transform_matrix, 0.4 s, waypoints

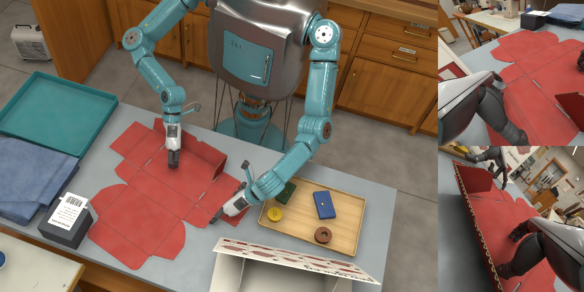R 521 -54 18, 2 1 -100, 88 47 3, 68, tips 14 5 124, 21 89 125, 4 89 125. L 587 194 19, -33 -44 -83, -94 20 27, 96, tips 15 36 106, 13 -130 105, 5 -40 64. Base. Camera 1208 496 1337, -50 -28 -82, -52 85 3
right matrix: -0.466 0.885 0.024 0.521 0.885 0.466 0.008 -0.054 -0.004 0.026 -1.000 0.018; gripper: 0.068; thumb: 0.014 0.005 0.124; index: 0.021 0.089 0.125; middle: 0.004 0.089 0.125
left matrix: -0.045 -0.943 -0.329 0.587 -0.874 0.197 -0.444 0.194 0.484 0.267 -0.833 0.019; gripper: 0.096; thumb: 0.015 0.036 0.106; index: 0.013 -0.130 0.105; middle: 0.005 -0.040 0.064
base: 0.000 0.000 0.000

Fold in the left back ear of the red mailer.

right matrix: -0.464 0.885 0.034 0.520 0.886 0.464 0.014 -0.055 -0.003 0.037 -0.999 0.007; gripper: 0.067; thumb: 0.019 0.007 0.125; middle: 0.004 0.088 0.125
left matrix: -0.064 -0.959 -0.278 0.585 -0.953 0.141 -0.269 0.201 0.297 0.247 -0.922 0.008; thumb: 0.014 0.036 0.106; index: 0.021 -0.130 0.107; middle: 0.006 -0.039 0.065
base: 0.000 0.000 -0.001
